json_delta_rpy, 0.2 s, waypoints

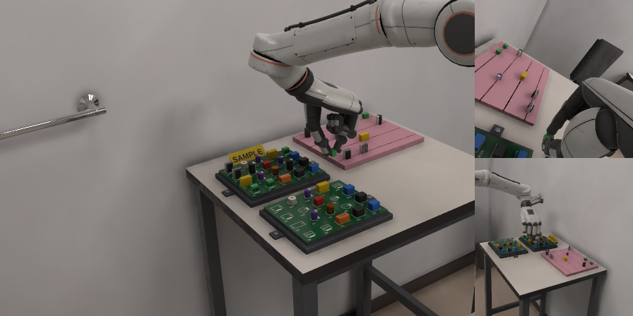R 633 37 86, 3 -6 -100, -13 -99 5, 0, tips 21 53 176, 23 81 178, 9 63 89, -14 60 80, -31 60 72. Base. Camera -331 739 654, 81 -39 -44, -46 -88 -8

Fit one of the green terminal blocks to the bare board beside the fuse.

{"arm": {"position": {"x": -37.5, "y": 31.7, "z": -1.0}, "rotation": {"roll": 0.0, "pitch": 1.6, "yaw": -17.5}, "thumb": {"thumb_x": 3.0, "thumb_y": 17.0, "thumb_z": -5.0}, "index": {"index_x": 2.2, "index_y": -15.8, "index_z": -6.0}, "middle": {"middle_x": 0.0, "middle_y": 1.0, "middle_z": 0.0}, "ring": {"ring_x": -0.2, "ring_y": 0.3, "ring_z": -0.4}, "little": {"little_x": 0.5, "little_y": 0.0, "little_z": 0.1}}, "base": {"forward": -0.1, "left": 0.0, "turn_left": 0.0}}
